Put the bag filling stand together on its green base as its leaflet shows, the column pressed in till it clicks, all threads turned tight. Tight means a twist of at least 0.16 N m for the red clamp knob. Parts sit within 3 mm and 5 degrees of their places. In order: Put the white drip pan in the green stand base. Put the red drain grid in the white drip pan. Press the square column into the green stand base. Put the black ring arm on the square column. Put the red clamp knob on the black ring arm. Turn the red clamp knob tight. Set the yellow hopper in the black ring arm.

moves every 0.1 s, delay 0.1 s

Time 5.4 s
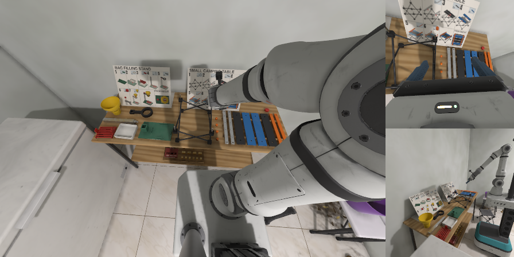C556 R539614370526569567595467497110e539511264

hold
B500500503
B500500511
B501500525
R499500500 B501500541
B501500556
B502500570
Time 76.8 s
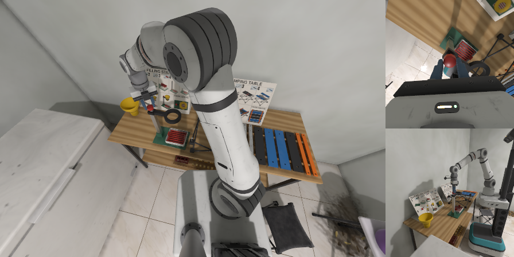C556 R446624366500600500588500548032e503525304

R500505500
hold
R500500500
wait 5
R500500500500523500504
R500500500500546500500
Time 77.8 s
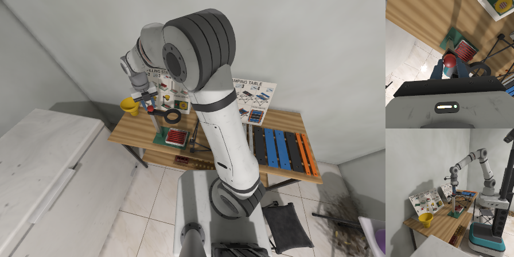C556 R446625366500600500588500548032e503526305

R499499500500557500500
R499499500500557500500
R499499500500557499500
R500499501500557500500
R500499501500557500500
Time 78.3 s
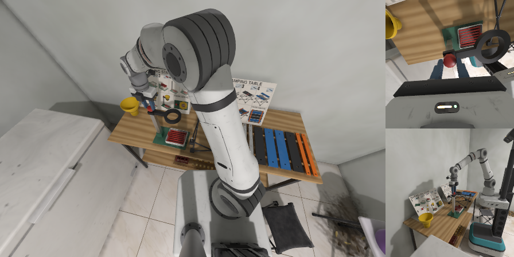C556 R445625366500600500591500457033e502526305

R500499501500557500500
R500499501500558499500
R500499501500558500500
R501499501500557500500
R501499501500557500500
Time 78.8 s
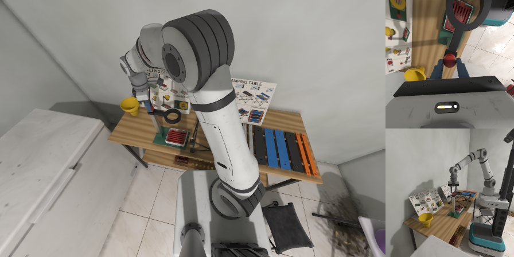C556 R445625366500600500509500400033e502526305

R501499501500557500500
R501499501500557500500
R501499500500558500500
R501499500500558500500
R502499500500557500500
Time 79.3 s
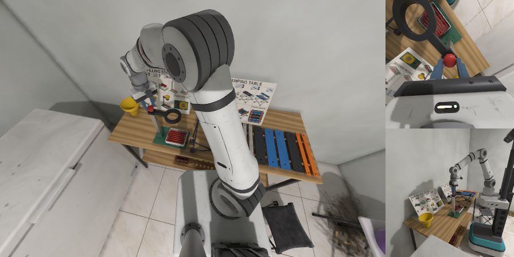C556 R445625366500600500419500442032e502526305

R502499500500557500500
R501499500500557500500
R501499499500557500500
R501499499500558500500
R501499499500558500500
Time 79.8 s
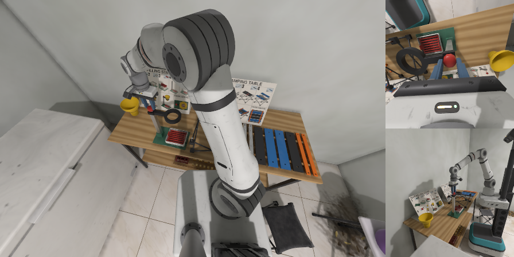C556 R446625366500600500409500541032e503526305

R501499499500557500500
R501498499500557500500
R500498499500557500500
R500498499500557500500
R500498499500557500500
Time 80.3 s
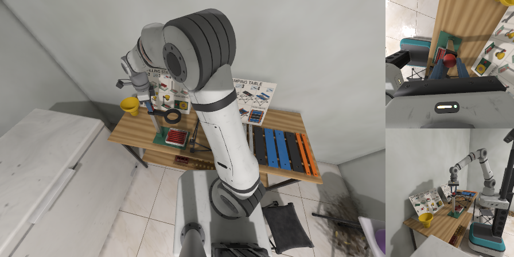C556 R446625366500600500489500599033e503526305

R500498499500554500500
R500498499500535500500
hold
R500498500500502500500
hold
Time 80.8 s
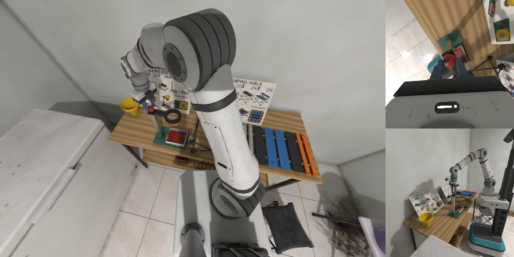C556 R446625366500600500557500582033e503526304

R500499500
hold
hold
hold
R500500500
hold
hold
hold
R500500500500500500510
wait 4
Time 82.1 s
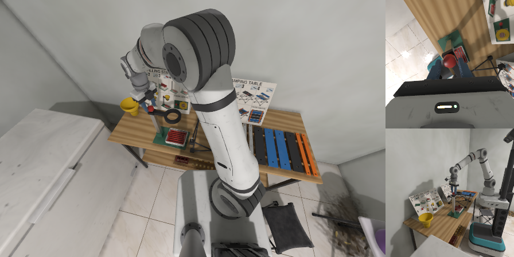C556 R446625366500600500557500582042e503526305

R500499500500486500500
R501499500500464500500
R501499500500448500500
R501500500500443500500
R500501501500443500500
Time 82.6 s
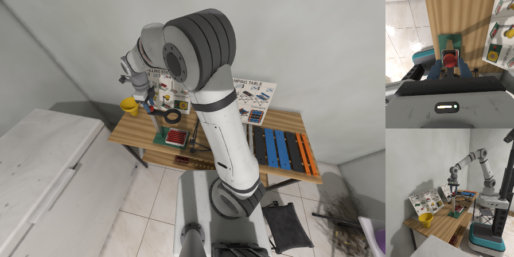C556 R446625366501600500507500600043e503526305

R500501501500443500500
R500500501500443500500
R500500501500443500500
R499501501500443500500
R499501500500443500500
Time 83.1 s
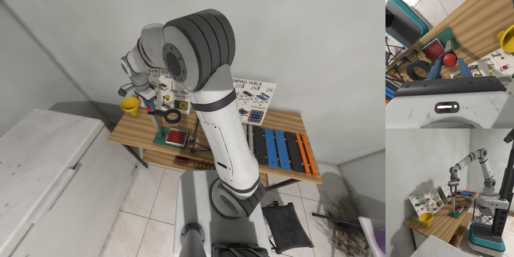C556 R446625367501600500418500557043e502526305

R499500500500444500500
R499500500500444500500
R499501500500443500500
R499501500500443500500
R499500499500443500500
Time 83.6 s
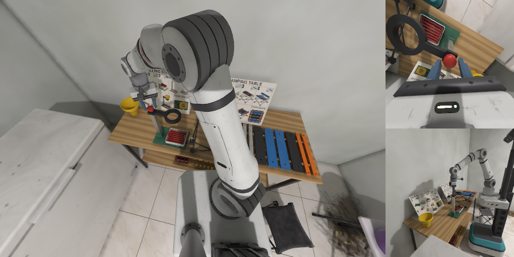C556 R446626367500600500409500458043e502526305

R499500499500443500500
R500501499500443500500
R500501499500443500500
R500501499500443500500
R500500499500443500500
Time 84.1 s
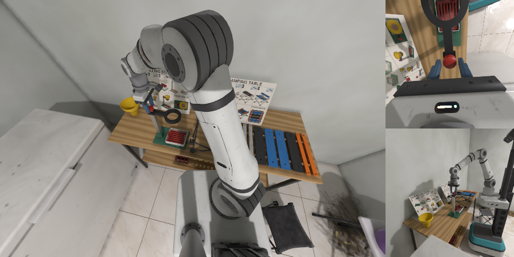C556 R445626366500600500490500401043e502526305

R500500499500443500500
R500500499501443500500
R501501499501443500500
R501501499500443500500
R501501500500443500500
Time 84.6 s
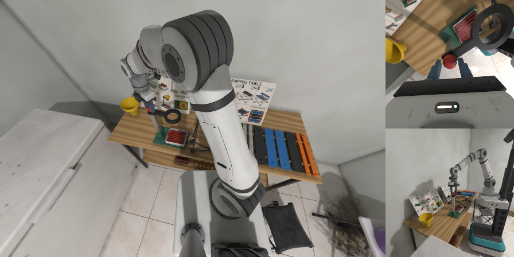C556 R445626366500600500580500441043e502526305

R501501500500443500500
R501500500500443500500
R501500500500444500500
R501501500500458500500
R501501499500480500500
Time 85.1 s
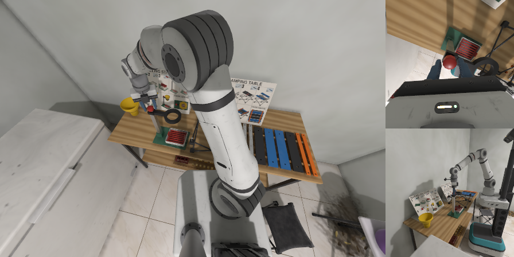C556 R446627366500600500593500537043e502526305

R500500500500495500500
R500499500500500500484
hold
hold
hold
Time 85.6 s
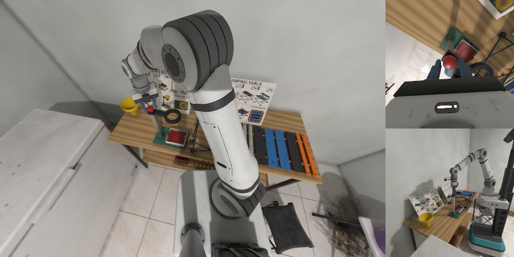C556 R446627366500600500589500545038e502526305

hold
hold
R500500500500500500493
R500500500500514500504
R499500500500536500500
R499500500500552500500
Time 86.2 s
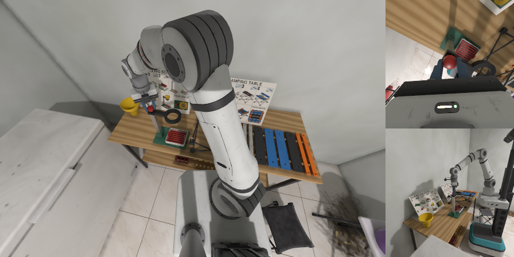C556 R446627366500600500595500532033e502526305

R499500500500557500500
R499500500500557500500
R499500501500557500500
R499500501500557500500
R500500501500558500500
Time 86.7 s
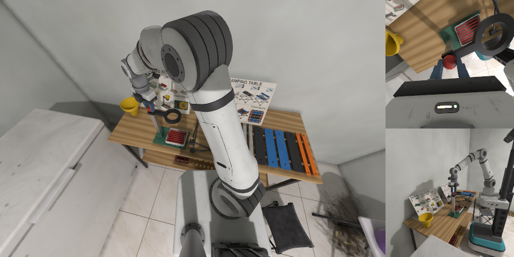C556 R445627366500600500577500436033e502526305

R500500501500558500500
R500500501500557500500
R500500501500557500500
R501500501500557500500
R501500501500557500500
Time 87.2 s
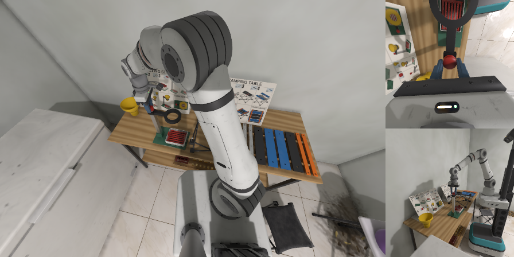C556 R445627366500600500483500401033e502526306

R501500501500558500500
R501500501500558500500
R501500500500557500500
R501500500500557500500
R501500500500557500500
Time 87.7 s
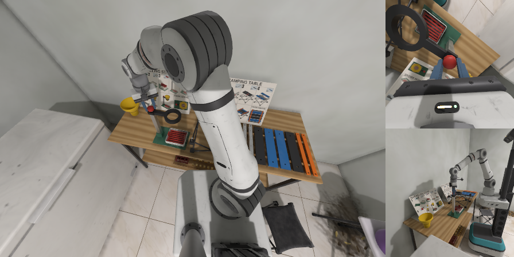C556 R445627367500600500406500465033e502526306

R501500500500557500500
R501500499500558500500
R501500499500558500500
R501500499500557500500
R501500499500557500500
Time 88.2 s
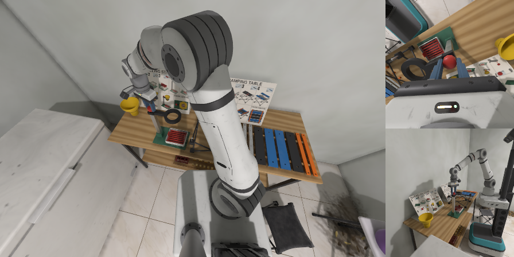C556 R446627366501600500423500563033e502526305

R501500499500557500500
R500500499500557500500
R500500499500558500500
R500500499500558500500
R500500499500557500500
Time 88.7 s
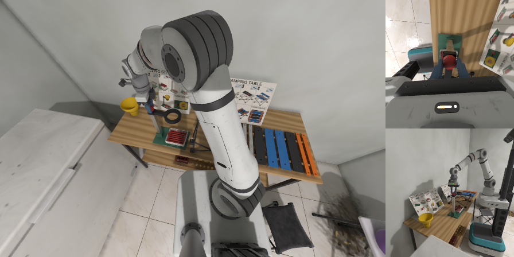C556 R446627366501600500516500599033e502526305

R500500499500543500500
R500500499500520500500
R500500500500505500500
hold
R500500500500500500510
hold
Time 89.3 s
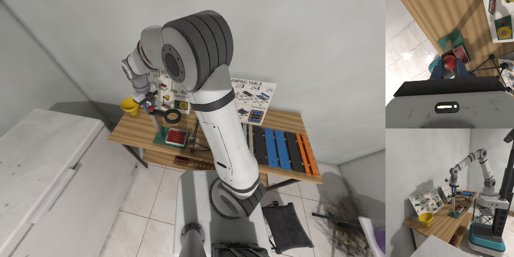C556 R446627366501600500560500580033e502526305

hold
hold
hold
R500500500500486500500
R500500500500463500500
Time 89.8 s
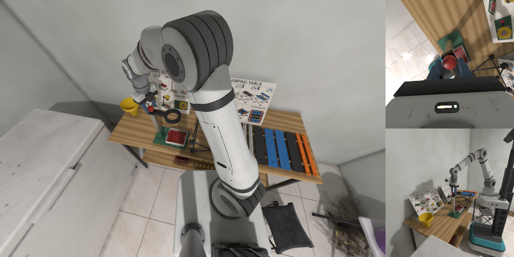C556 R446627366501600500560500580043e502526305

R500500501500448500500
R500500501500443500500
R501499501500443500500
R500499501500443500500
R500500501500443500500
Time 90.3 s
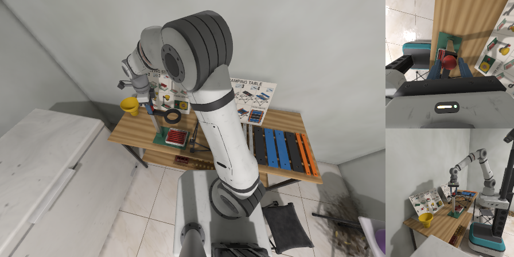C556 R446627366501600500479500598043e502526305

R500500500500442500500
R500500500500442500500
R499499500500443500500
R499500501500443500500
R499500500500443500500
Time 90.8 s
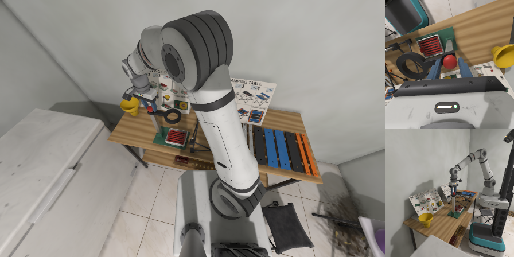C556 R446627366500600500405500531043e502526305

R499500500500443500500
R499500499500443500500
R499500500500443499500
R500500500500443499500
R500500499500442500500
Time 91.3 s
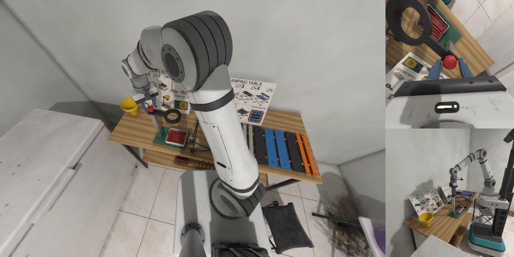C556 R445627366500600500425500434043e502527306

R500500499500442500500
R500499499500443500500
R499499499500443500500
R500500499500443500500
R500500499500443500500
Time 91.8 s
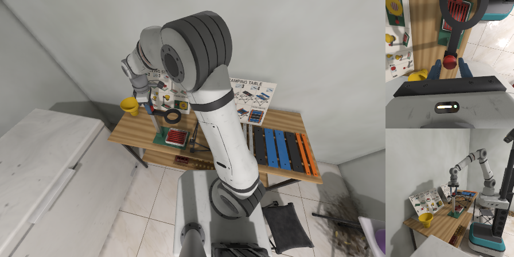C556 R445627366500600500520500402043e502526305

R501500499500443500500
R501500499500443500500
R501500499500443500500
R501499500500443500500
R501499500500442500500
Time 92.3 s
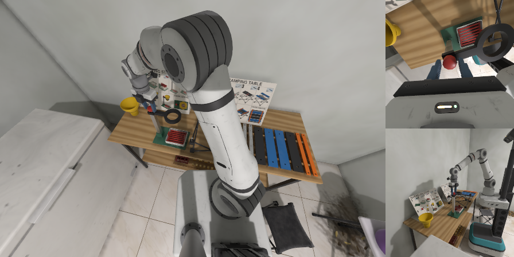C556 R445627366500600500594500467043e502526305

R501500500500443500500
R501500500500457500500
R500500500500479500500
hold
R500500500500500500483
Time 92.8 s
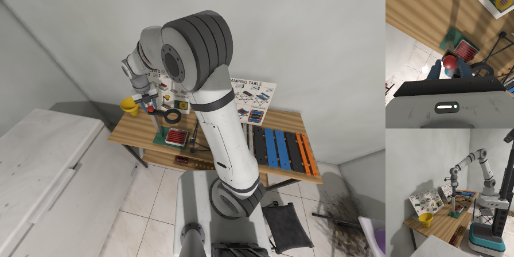C556 R446627366501600500589499546043e502526305

hold
hold
hold
hold
R500500500500515500500
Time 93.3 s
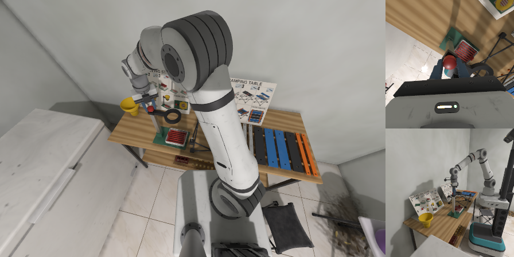C556 R446627366501600500589499546033e502526305

R499500499500537500500
R499500500500552500500
R499500500500557500500
R499500500500557500500
R499500500501557500500
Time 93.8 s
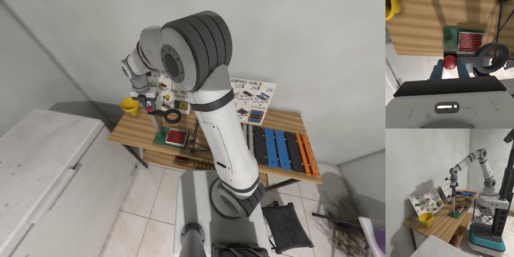C556 R445627366501600500598499482033e502526305

R499500501501557500500
R500500501500558500500
R500500501500558500500
R500500501500557500500
R500500501500557500500
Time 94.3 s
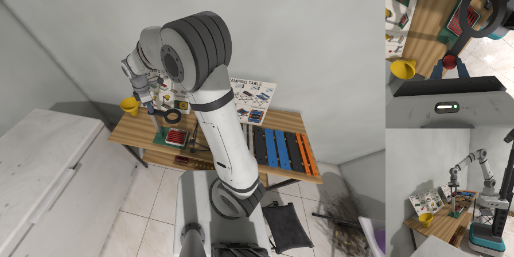C556 R445627366501600500534500406033e501527306

R500500501500557500500
R500500501500557500500
R501500501500557500500
R501500501500558500500
R501500501500558500500
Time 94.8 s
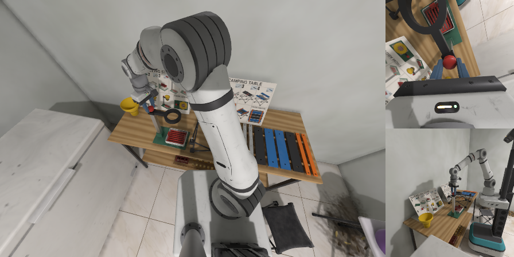C556 R445627366500600500437500423033e501527306

R501500500500557500500
R501500500500557500500
R501500500500557500500
R501500500500557500500
R501500499500558500500
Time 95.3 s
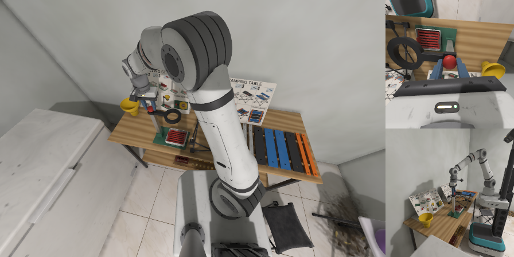C556 R446628367500600500401500516033e502527306

R501500499500558500500
R501500499500557500500
R501500499500557500500
R501500499500557500500
R500500499500557500500
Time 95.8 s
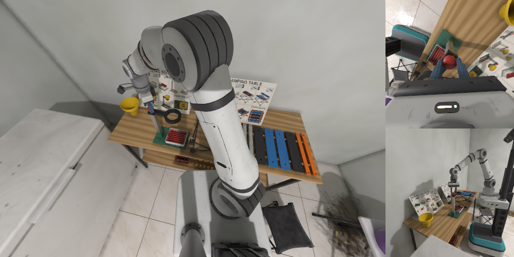C556 R446628366500600500464500593033e502526305

R500500499500557500500
R500500499500557500500
R500500499500543500500
R500500499500521500500
hold
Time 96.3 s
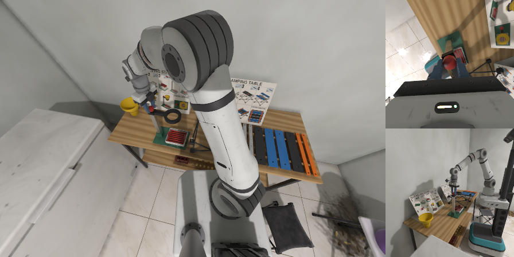C556 R446628366500600500556500583033e502526305

hold
R500500500500500500510
R500500500500500500509
hold
hold
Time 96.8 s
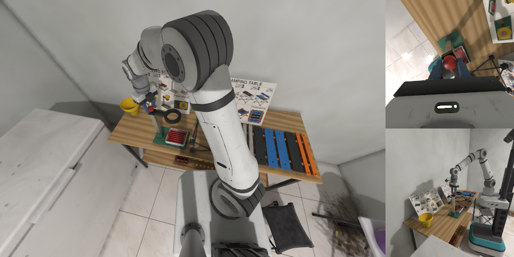C556 R446628366500600500560500580042e502526305

hold
R500499500500486500500
R500499501500463500500
R500500501500448500500
R501500501500443500500
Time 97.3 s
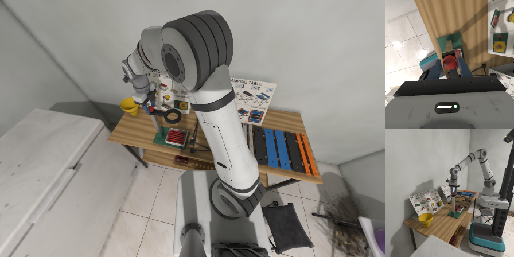C556 R446628366500600500530500596042e502526305

R501500501500443500500
R500500501500443500500
R499500500500443500500
R499500500500442500500
R500499500500442500500
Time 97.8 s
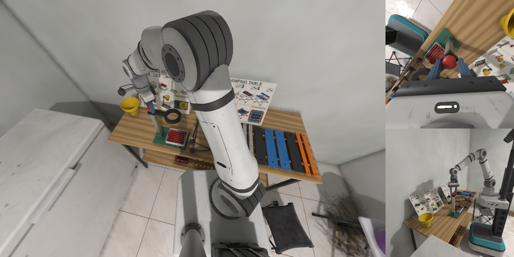C556 R446628366500600500433500574042e502526306

R500500501500443499500
R499500501500443499500
R499500500500443500500
R499500499500443500500
R500500499500443500500
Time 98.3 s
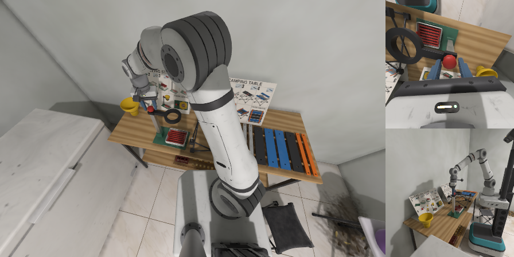C556 R446628367500600500402500479042e502527306

R499500500500443500500
R499500500500443500500
R500499499500442500500
R500500499500442500500
R500500499500443500500
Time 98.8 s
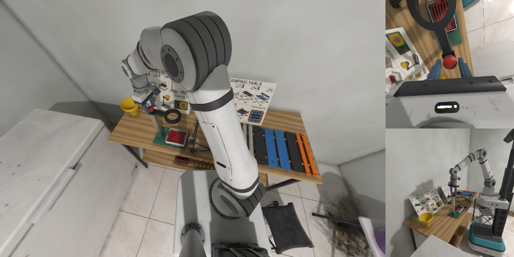C556 R445628366500600500469500405042e502527306

R500500499500443500500
R500499499500443500500
R500499499500443500500
R500500499501443500500
R501500499501443500500
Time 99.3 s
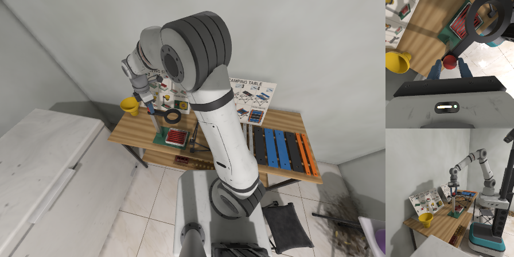C556 R445628366500600500566500425042e501527306

R501500499500443500500
R501500500500443500500
R501500500500442500500
R501499500500443500500
R501499500500457500500
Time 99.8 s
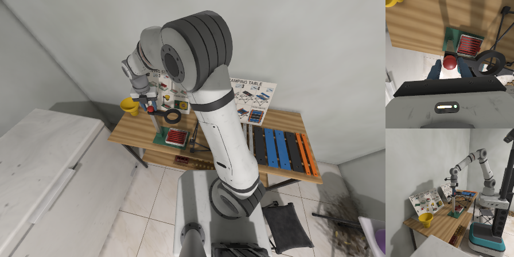C556 R446628366500600500598500519042e502526305

R500500500500479500500
hold
R500500500500500500484
hold
hold
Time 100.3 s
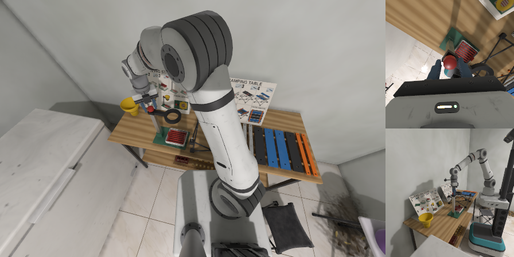C556 R446628366500600500589500546042e502526305

hold
hold
hold
hold
R500500500500515500500
R500500500500537500500
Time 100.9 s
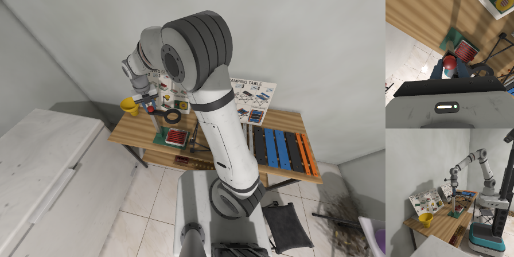C556 R446628366500600500590500544033e502526305

R499500500500552500500
R499500500500556500500
R499500500500557500500
R499500500500558500500
R499500501500558500500
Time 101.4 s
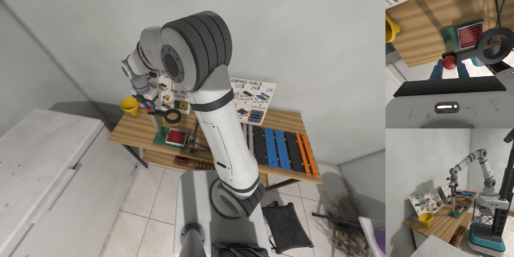C556 R445628366500600500588500453033e502527306

R499500501500557500500
R499500501500557500500
R499500501500557500500
R500500501500557500500
R500500501500557500500
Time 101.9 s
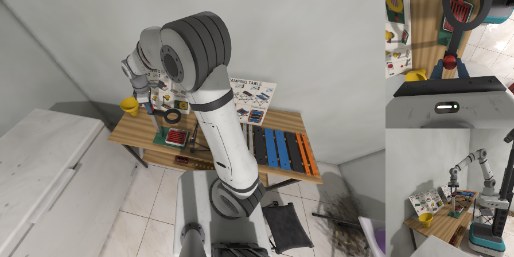C556 R445628366500600500504500400033e501527306

R500500501500558500500
R500500501500558500500
R501500501500557500500
R501500501500557500500
R501500501500557500500
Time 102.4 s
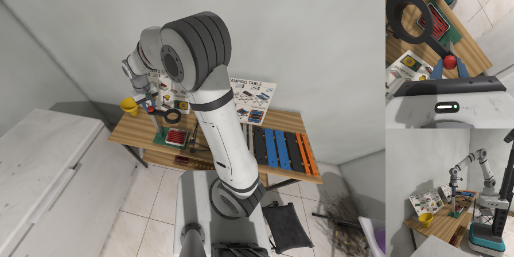C556 R445628367500600500416500446033e501527306

R501500501500558500500
R501500501500558500500
R501500500500557500500
R501500500500557500500
R501500500500557500500
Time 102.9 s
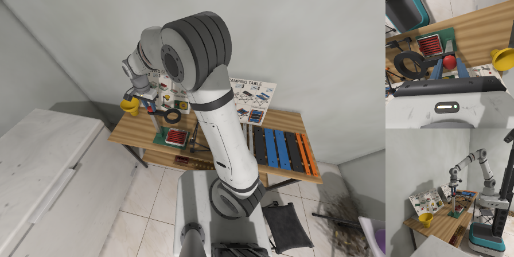C556 R446628366500600500411500545033e502527306

R501500500500558500500
R501500500500558500500
R501500499500557500500
R501500499500557500500
R500500499500557500500
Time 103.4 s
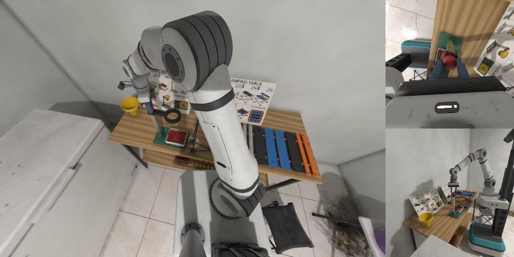C556 R446628366500600500494500600033e502526306

R500500499500557500500
R500500499500543500500
R500500500500521500500
hold
hold
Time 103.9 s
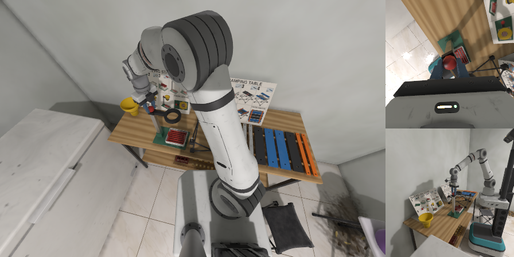C556 R446628366500600500560500580033e502526306

R500500500500500500510
hold
hold
hold
hold
R500500500500485500500
